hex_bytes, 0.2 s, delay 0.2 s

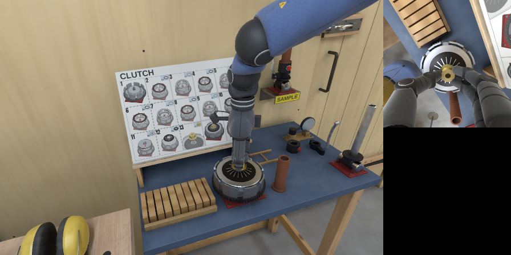R 119 413 509, 1 100 0, 26 0 97, 21, tips 0 -23 177, 15 21 178, -15 21 178. Base. Camera 535, -3 50 87, 100 6 0

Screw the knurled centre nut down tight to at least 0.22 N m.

7FE8058027F0813CFBF58800800800800800800800800800800800800
